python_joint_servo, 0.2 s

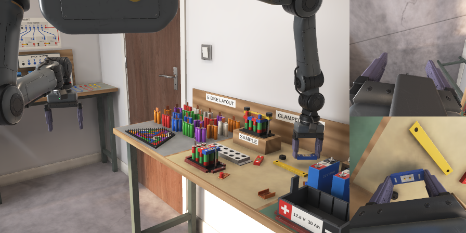R joints 30 82 -107 70 -13 12 103, 135 -686 45, 0 0 -100, 24 97 0, 71. L joints -27 7 -13 130 0 -102 15, 261 186 184, 0 0 -100, 0 -100 0, 94. Torso joints 721. Base. Camera -907 2 523, 95 -17 -27, -18 -98 -2
right.servo_j([0.516, 1.430, -1.863, 1.221, -0.230, 0.215, 1.804])
right.gripper.move(0.071)
left.servo_j([-0.473, 0.122, -0.234, 2.265, 0.001, -1.777, 0.263])
left.gripper.move(0.094)
torso.move(0.721)
base.move(0.000, 0.000, 0.000)

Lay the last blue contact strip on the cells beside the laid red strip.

right.servo_j([0.568, 1.498, -1.820, 1.466, -0.317, 0.043, 1.714])
right.gripper.move(0.062)
